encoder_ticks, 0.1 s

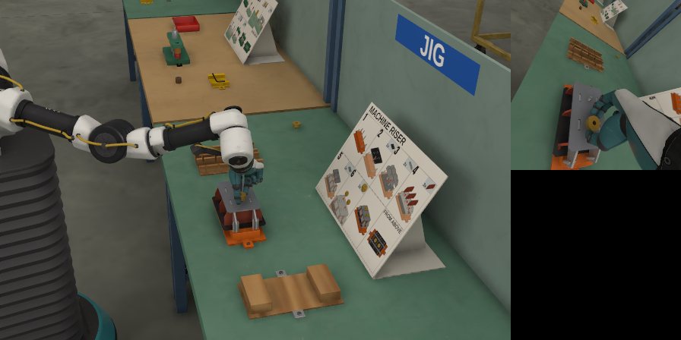R joints 70 39 38 53 -101 -74, 564 -508 101, 0 1 -100, 61 79 1, 31, tips 15 24 124, 24 70 125, 6 70 125, -10 40 66, -21 40 59. Torso joints 305. Base. Camera -2 -1754 960, 38 78 -50, 90 -43 1
2846,2489,2479,2654,899,1207,31,15,24,124,24,70,125,6,70,125,-10,40,66,-21,40,59,305,0,0,2048

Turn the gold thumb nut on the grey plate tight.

2822,2495,2516,2667,905,1235,26,15,29,124,24,66,125,6,66,125,-10,40,66,-21,40,59,305,0,0,2048
